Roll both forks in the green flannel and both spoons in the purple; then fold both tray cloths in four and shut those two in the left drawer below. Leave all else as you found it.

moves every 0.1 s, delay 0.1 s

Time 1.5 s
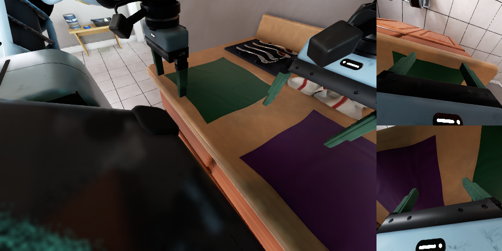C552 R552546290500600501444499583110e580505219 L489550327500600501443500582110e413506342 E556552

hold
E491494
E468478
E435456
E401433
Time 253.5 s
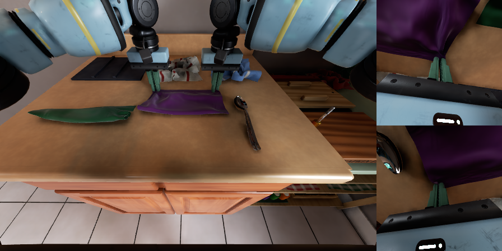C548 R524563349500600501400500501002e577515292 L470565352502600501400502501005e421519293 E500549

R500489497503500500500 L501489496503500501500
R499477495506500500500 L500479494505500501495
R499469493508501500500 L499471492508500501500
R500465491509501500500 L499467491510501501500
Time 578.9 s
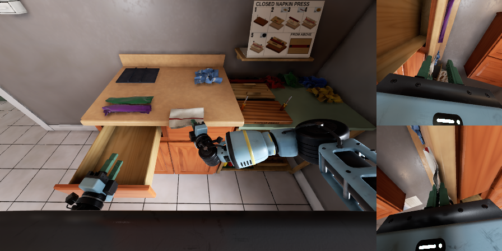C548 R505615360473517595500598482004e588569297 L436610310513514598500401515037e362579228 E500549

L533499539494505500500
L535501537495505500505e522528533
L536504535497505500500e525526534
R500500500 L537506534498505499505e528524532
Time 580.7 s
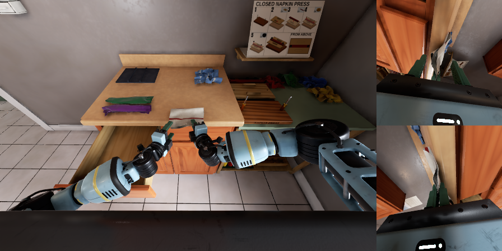C548 R505615360473517595500598482004e588568297 L478618349531520593501402521061e395604261 E500549

L501501504
L502501505
L502500505
L502500505
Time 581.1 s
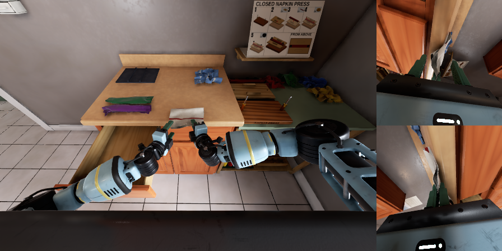C548 R505615360473517595500598482004e588568297 L479619351531520593501402521061e397604262 E500549

L502501505501500500500
L502501506
L502501506
L502500505
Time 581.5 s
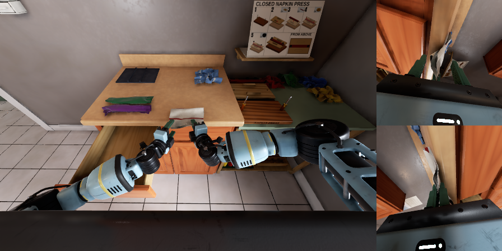C548 R505615360473517595500598482004e588568297 L480619354531519593501402520061e398605263 E500549

L502500505501500500500
L502500505
L502501505
L502500505501500500500e503499505
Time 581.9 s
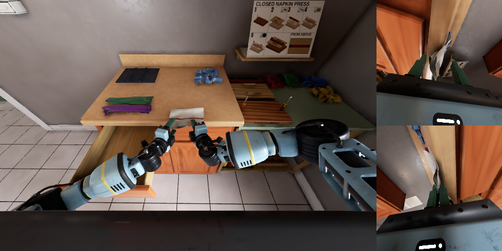C548 R505615360473517595500598482004e588568297 L481619356531519593501402519061e400605264 E500549

L502500506
L501500506
L501499505
L501499504
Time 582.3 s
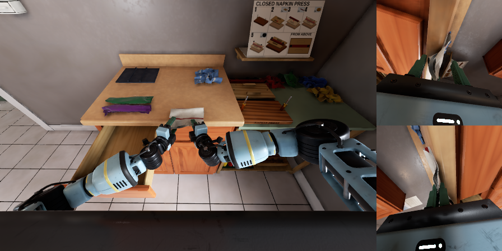C548 R505614360473517595500598482004e588568297 L481619358531518593501402518061e401604265 E500549

L501500503501500500500
hold
hold
hold
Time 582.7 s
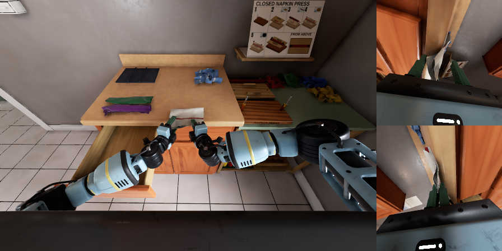C548 R505614360473517595500598482004e588568297 L481619359531517593501402517061e401605266 E500549

hold
L500499499
L500499499500499500491
L500499499
L500499499500500500490
L500498499
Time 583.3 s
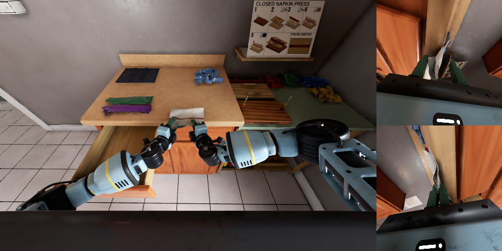C548 R505615360473517595500598482004e588568297 L482618358531517594501402517045e401605266 E500549

L500498499500500500495
L500498498
L500498498500500500496
L500499498
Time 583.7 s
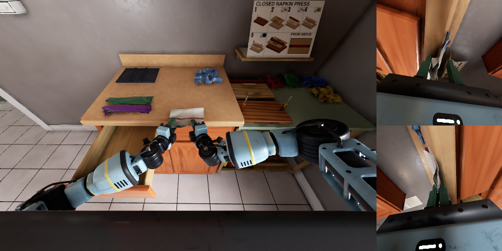C548 R505615360473517595500598482004e588568297 L481618358531517594501402517035e401604265 E500549

L500499498500500499496
L500498498
L500498499500500500495
L500498499
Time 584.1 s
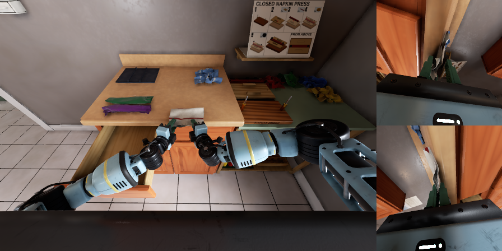C548 R505615360473517595500598482004e588568297 L481617357531517594500402517026e401605265 E500549

L500498499500500500497
L500498499
L500498499500500500496
L500498499
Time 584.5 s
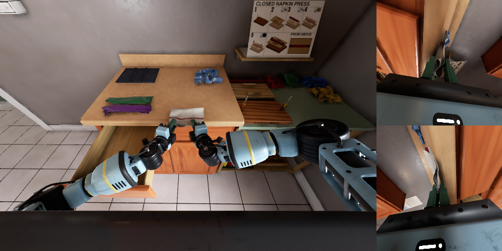C548 R505614360473517595500598482004e588568297 L481616357531517594500402518019e400604265 E500549

L500498499
hold
hold
hold
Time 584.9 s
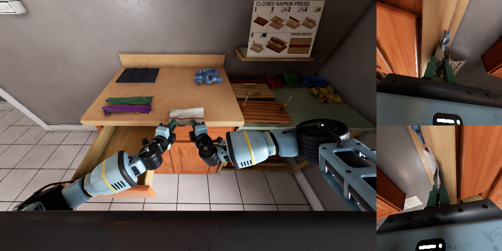C548 R505615360473517595500598482004e588568297 L481616356531517594500402518019e400604265 E500549

L500500500
hold
hold
L500500500500500500481
L500501500
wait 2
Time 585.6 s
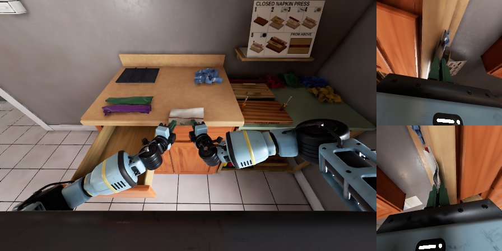C548 R505615360473517595500598482004e588568297 L481616356531517594500402518003e400604265 E500549

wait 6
R500500499
hold
hold
hold
R500497500498500500500 L500497500498500500500
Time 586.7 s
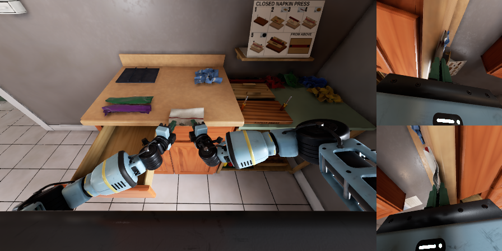C548 R505614360473517595500598482004e588568297 L481616356531517594500402518003e400604265 E500549

R500493500496500500500 L500493501496499501500
R500489500493501500500 L500489501493498501500
R500489500490501499500 L500487501490498501500
R500487500489501499500 L500485501488498502500
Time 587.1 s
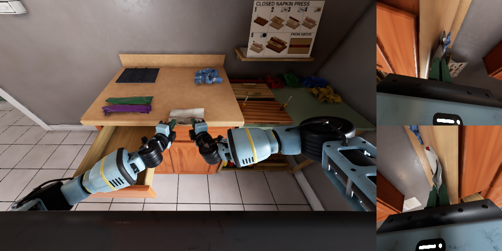C548 R505611360474525593500597474004e589564298 L481612357529524593500403525003e400600270 E500549

R500486500488501500500 L500485500487498502500
R500486499488501500500 L501485499487499501500e501481519
R500486499488501499500 L501486499487499501500e501481519
R500487499487501499500 L500486499487499502500
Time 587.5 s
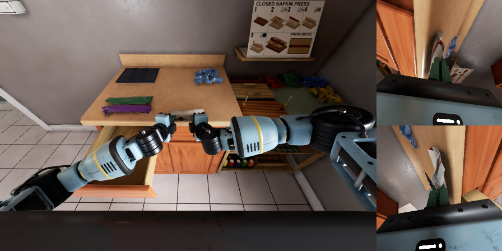C548 R505606359475541588500591458004e591555300 L482605357526541588501409542003e400593278 E500549

R500488499487501499500e500476503 L500487499487499502500
R501487499488501499500e500475502 L500487499488500501500
R500488498487501499500 L500488498488500501500
R500488498487501499500 L500487498487499501500
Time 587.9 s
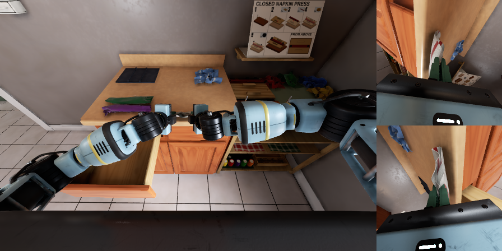C548 R506600359477557579501581442004e591545301 L482600357524557579502419558003e402586284 E500549

R500488497488501499500 L500487498487499501500
R500490496487501499500 L500489497487499502500
R500491496487500500500 L500490496488500502500
R500491495487500500500 L500491495488500501500
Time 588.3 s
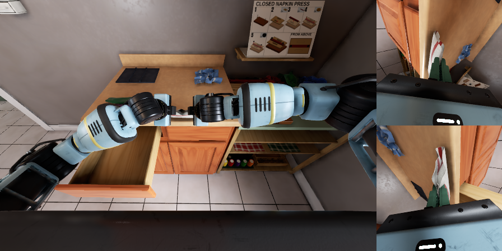C548 R505595357479571567501569427004e590538301 L482594356522571567502431573003e405580290 E500549

R501492494487501499500 L500492495487500501500
R500493494488501499500 L500493495487499501500
R500494493488500499500 L500494494487499501500
R500496491487500499500e496491500 L500495492487500502500
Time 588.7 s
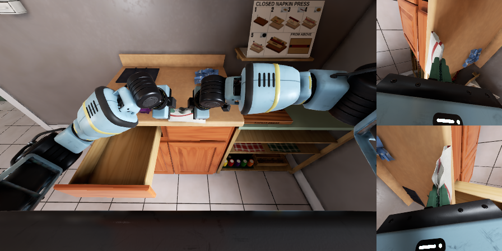C548 R506592355480583553501554416004e589534301 L482591353521583552502446584003e409575294 E500549

R500497490487501499500 L499496491488500502500
R500499489488501499500 L500499490488499502500
R501502488489500499500 L500501489489499502500
R501502490492500499500 L500501490492500501500
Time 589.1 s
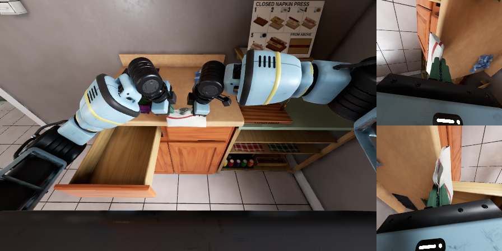C548 R506591350481591536501537407004e587532301 L482590349519591536502463593003e413573296 E500549

R500502492495500499500 L500502492494500501500
R500501495497500499500
hold
hold
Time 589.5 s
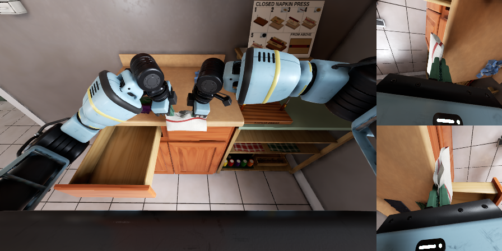C548 R506592347482594530502531405004e587533301 L482590347518594530502469595003e414572297 E500549

hold
hold
hold
hold
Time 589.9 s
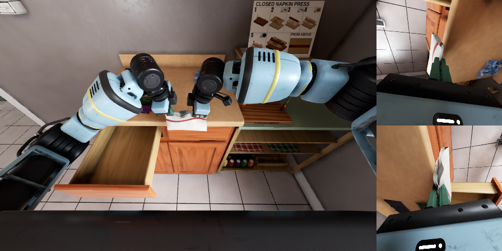C548 R506592348482594530502531405004e587533301 L482590347518594530502469595003e414572297 E500549

hold
B500502500
B499506500
B499510500
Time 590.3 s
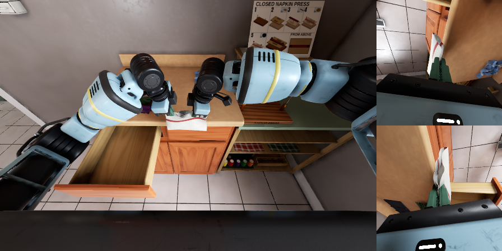C548 R506592348482594530502531405004e586532301 L482590347517594530502469595003e413572297 E500549

R498500500 B499514501
B499518501
B499522500
B499525500
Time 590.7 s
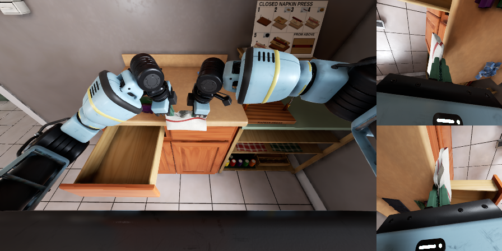C548 R506592348482594530502531405004e585533301 L482590347518594530502469595003e412572297 E500549

B499527500
B498530500
B498532500
B498534501
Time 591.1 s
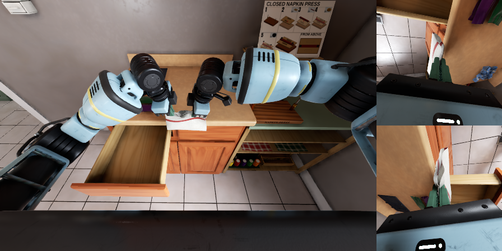C548 R506592348482594530502531405004e585533301 L482590347518594530502469595003e412572296 E500549

B498536501
B498538500
B498538500
B498538501
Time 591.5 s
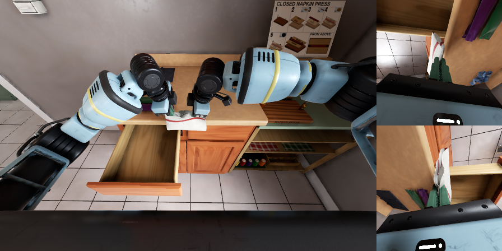C548 R506592348482594530502531405004e585533301 L482590347518594530502469595003e411572297 E500549

B498538501
B498538500
B498537500
B498536500
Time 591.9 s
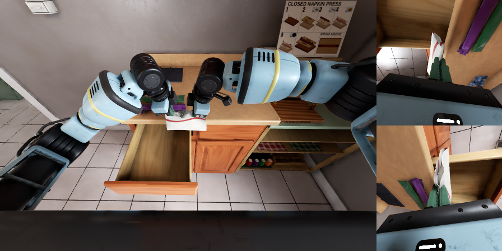C548 R506592348482594530502531405004e585533301 L482590347518594530502469595003e412572297 E500549

B498534501
B498532501
B499530500
B499527500
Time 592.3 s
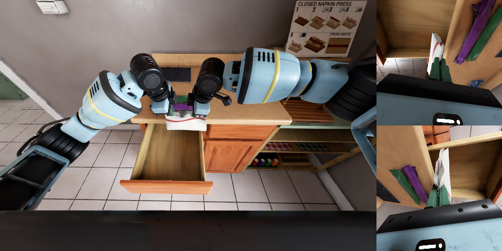C548 R506592348482594530502531405004e585533301 L482590347518594530502469595003e412572297 E500549

B499524500
B499521500
B499517500
B499513500
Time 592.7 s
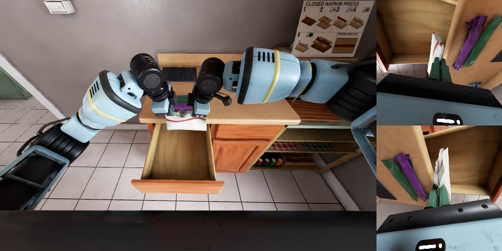C548 R506592348482594530502531405004e586533301 L482590347518594530502469595003e413572297 E500549

B499510500
B499506500
hold
hold
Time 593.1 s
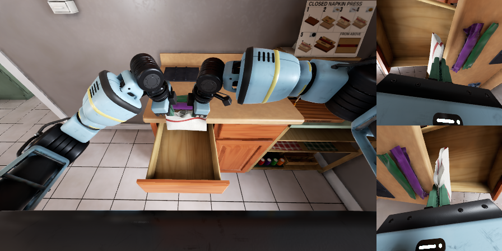C548 R506592348482594530502531405004e587533301 L482590347518594530502469595003e414572297 E500549

hold
hold
hold
hold
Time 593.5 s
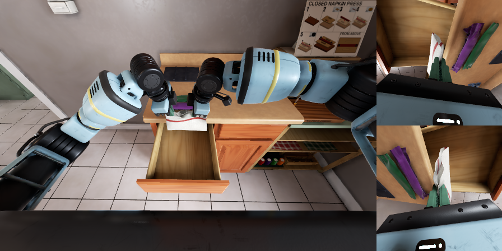C548 R506592348482594530502531405004e587533301 L482590347518594530502469595003e414572297 E500549

hold
R501505501499500500500 L500505502499500500500
R501511503498500500500 L500511503498500500500
R500517504496500500500 L500517505496500500500
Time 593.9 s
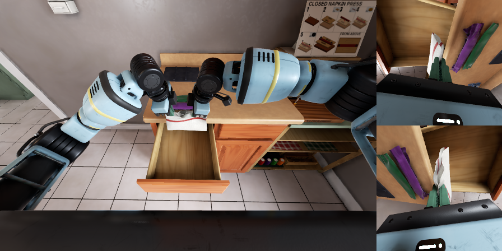C548 R506593348482594529502530405004e586534302 L482592347518594529502470595003e414573297 E500549

R501521505495501500500 L500520506494500500500
R502524506494501500500 L500523507494500500500
R502525506494500500500 L500525507494500500500
R501526506494500500500 L500526507494500500500
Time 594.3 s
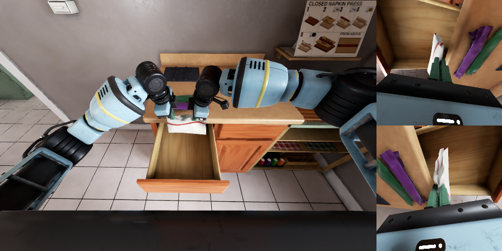C548 R506603350482596522501522402004e584541303 L482601350518596522502477597003e416576296 E500549

R501527506494501500500 L500526507494500500500
R501527505495501499500e489513502 L500526506495500501500
R500527505496500499500e488512502 L501527506495500501500
R500526505496500499500 L501527505496500501500
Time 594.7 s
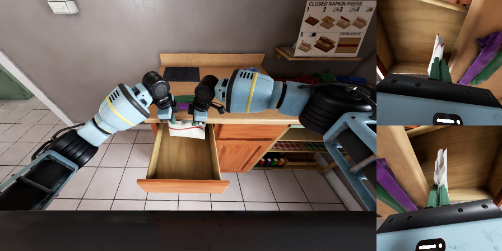C548 R507614353483598514501514401004e579547304 L482613353517598514503486599003e419579296 E500549

R500527504496500499500 L500526505496500501500
R501524505496500499500 L501523505496500500500
R500523504496500500500 L501522504496500500500
R500518503497500500500 L500519504497500501500
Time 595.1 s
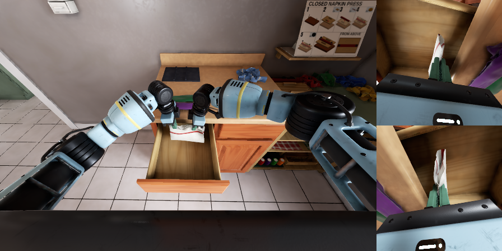C548 R507626355484598507501507400004e574554304 L482624355516598507503492600003e423581295 E500549

R500513502 L500513503498500501500
L500507501
R500502500
R500500500
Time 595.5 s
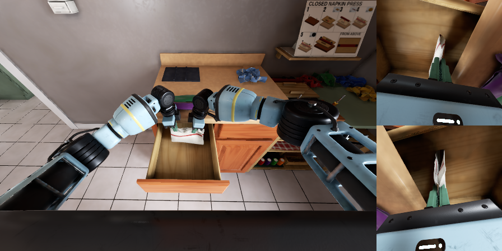C548 R507630355484599505501506400004e572557304 L482629355516599505503495600003e425582295 E500549

hold
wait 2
L500499501
hold
hold
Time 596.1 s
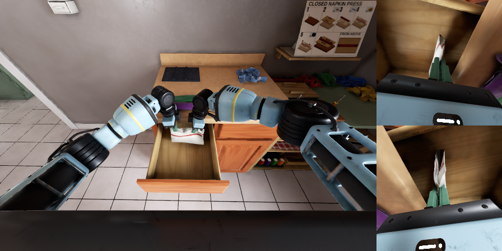C548 R507630355484599505501506400004e572557304 L482629356516599505503495600003e425581295 E500549

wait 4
R500502498499500500500 L500501497
R500503496 L500502495
R500504495 L500502495
R500503495 L500502496
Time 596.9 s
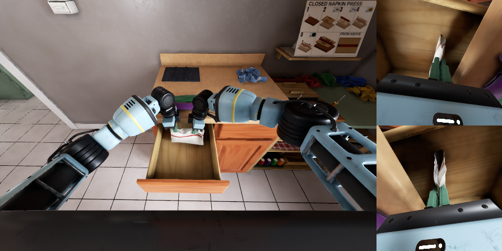C548 R507631354484599505501505400004e573557304 L482629354516599505503495600003e424582295 E500549

R501503495 L499502495
R501503495 L499502495
R500504495 L500502495
R500504496 L500503495
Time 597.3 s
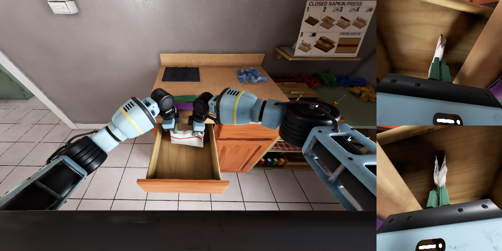C548 R507633352484599505501505400004e574558303 L482630352516599505503495600003e423584294 E500549

R500503496 L500503495
R500503495 L500502495
R500503495e501497501 L499502495
R500504495 L499503496
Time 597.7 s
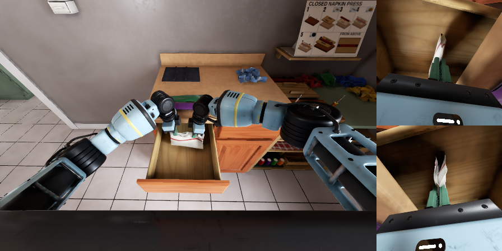C548 R507634350484599505501505400004e575558303 L482631350516599505503494600003e421585293 E500549

R500503496 L500503496
R500504496 L500503495
R500504496 L500503495
R500504495 L500504496
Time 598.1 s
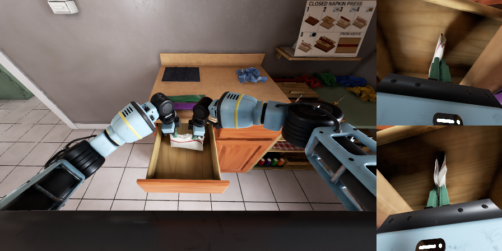C548 R507636348484599505501505400004e576558303 L482633348515599505503495600003e420586292 E500549

R500503496 L500504496
R500504496 L500503496
R500504496 L500503496
R501504496 L500504496
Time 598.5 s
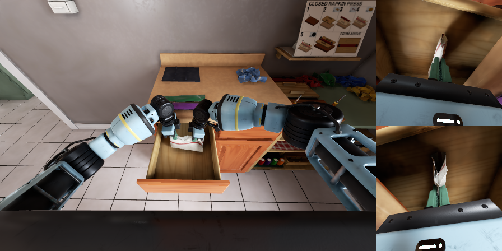C548 R507638346484599505501505400004e577559303 L482634346515599505503495600003e420587291 E500549

R501503495 L500504495
R500504495 L500504495
R500504495 L500504496
R500504495499500499500 L500504496499500500500
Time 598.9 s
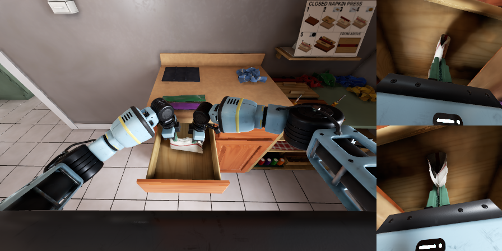C548 R507639344484599505501505400004e578559302 L482636344516599505503495600003e419589290 E500549

R500503495 L500503495
R500503495 L499503495
R500503495 L499503495499500500500
R500503495499500500500 L500503495
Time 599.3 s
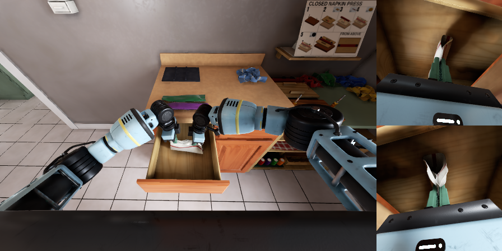C548 R507640342485599504501504400004e578560302 L482637342516599504503496600003e418590289 E500549

R500503495 L500502494
R500502495 L500502494499500500500
R500502494499500500500 L500502495
R501502494 L500502495499500500500
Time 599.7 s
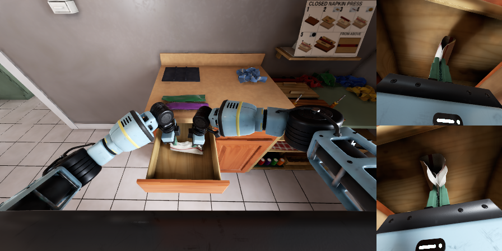C548 R507642340485599503501503400004e578561302 L482638340516599503503497600003e417591288 E500549

R501502495 L500502495
R500502495499500500500 L500502494499500500500
R500502494 L499503494
R500502494499500500500 L499503495499500500500
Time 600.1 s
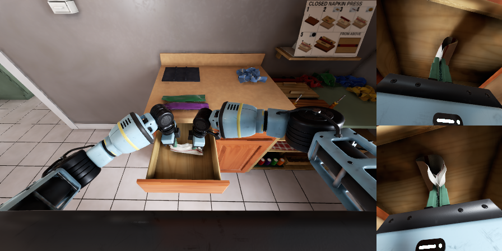C548 R507642337485599502501502400004e579561302 L482639337516599502503498600003e417592287 E500549

R500502495 L500502495
R500502495 L500502495
R500502495 L500502495
R500502494 L500502494499500501500
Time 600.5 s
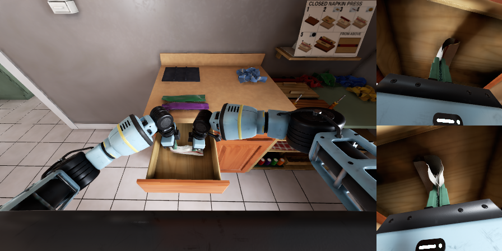C548 R507643335485599501501501400004e580562301 L482640335516599502503498600003e416593286 E500549

R500502494 L500502494
R500502495 L500502495
R500502495500500499500 L499502495
R500503495 L499502494
